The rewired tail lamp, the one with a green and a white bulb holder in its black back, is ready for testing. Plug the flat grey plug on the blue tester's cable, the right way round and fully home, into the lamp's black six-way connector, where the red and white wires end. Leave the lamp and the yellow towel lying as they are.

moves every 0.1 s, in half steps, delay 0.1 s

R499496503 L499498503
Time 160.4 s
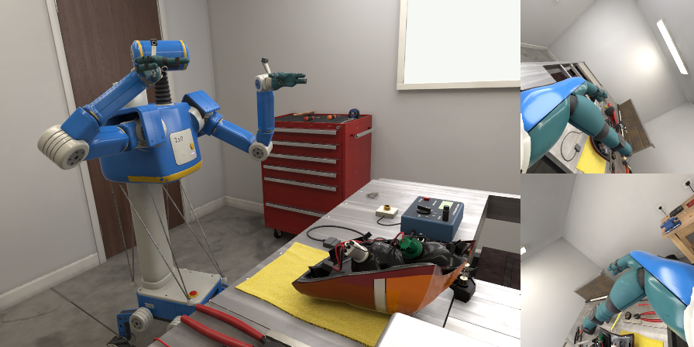C516 R444488480587495451452502413096t515488623i521606624m504606625e363539486 L525502578487490401402488514096t515512623i521394624m504394625e496583656

B502498500
B506493500
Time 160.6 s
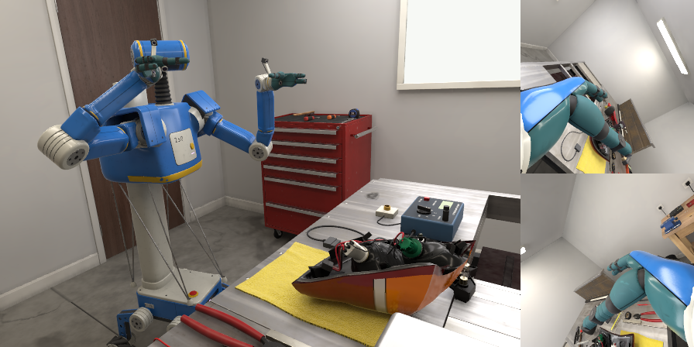C516 R444487480587495451451502413096t515488623i521606624m504606625e363539486 L525502578487490401402488514096t515512623i521394624m504394625e496583656

B511487500
R500502494 B516481499
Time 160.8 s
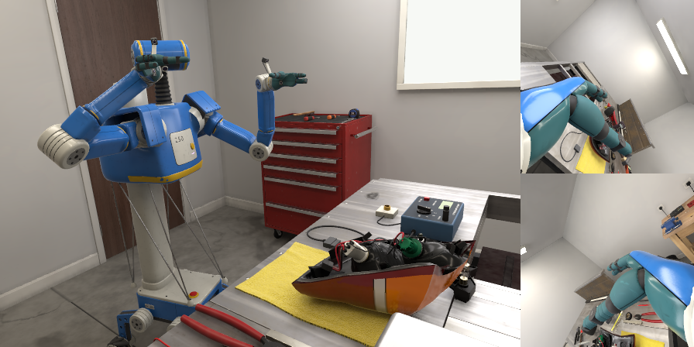C516 R445487479587495451451502413096t515488623i521606624m504606625e363539485 L526502577487490401402488514096t515512623i521394624m504394625e497583654

B522474499
L496498491 B527468499
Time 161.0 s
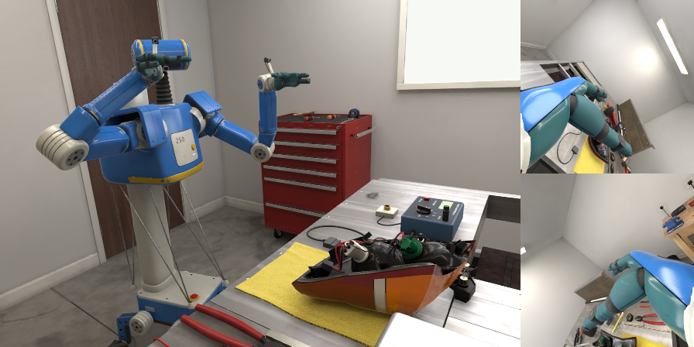C516 R447487474587495451451502413096t515488623i521606624m504606625e365539480 L528502571487490401402488514096t515512623i521394624m504394625e498583649

B531463499
B535459498
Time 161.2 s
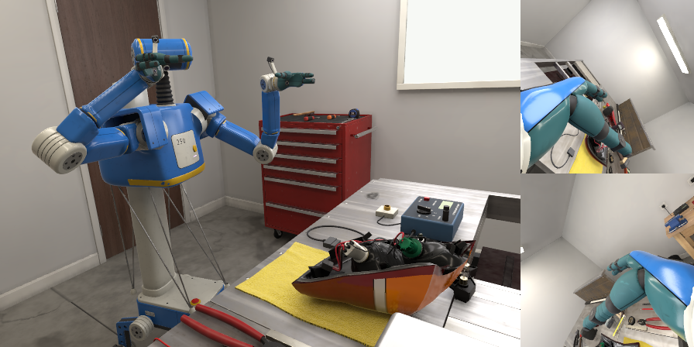C516 R451487461587495451451502413096t515488623i521606624m504606625e369539466 L532502558487490401402488515096t515512623i521394624m504394625e503583635

B538456498
B541453498
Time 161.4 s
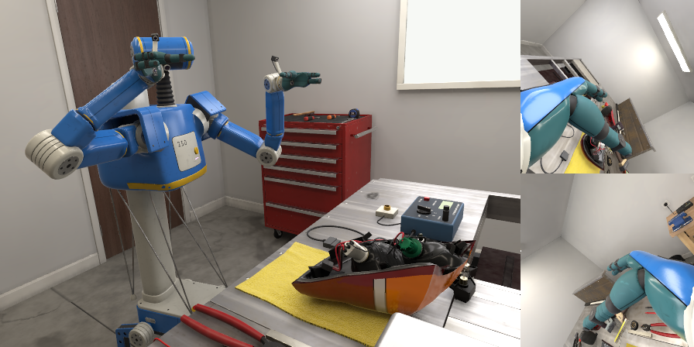C516 R453487451587495451451502413096t515488623i521606624m504606625e371539460 L535502548486490401402488515096t515512623i521394624m504394625e505583629

B543450498
B545447498
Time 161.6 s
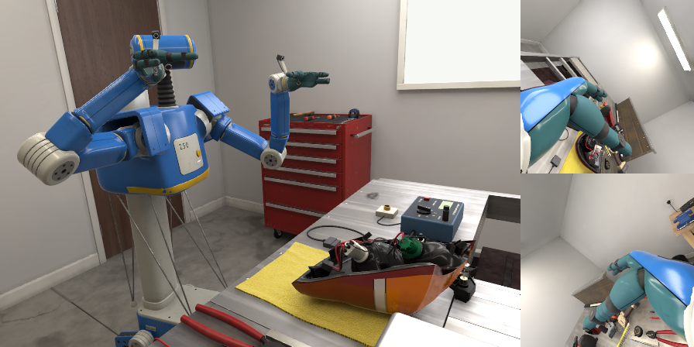C516 R458487438587495451451502413096t515488623i521606624m504606625e375539447 L539502535486490401402488515096t515512623i521394624m504394625e510583616

B545447499
B544448499
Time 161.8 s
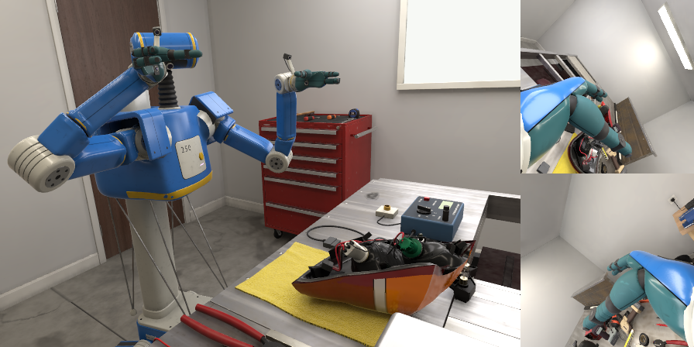C516 R462487423587495450450502413096t515488623i521606624m504606625e380539433 L544502519486490402402488515096t515512623i521394624m504394625e515583601

B543449498
B543450498
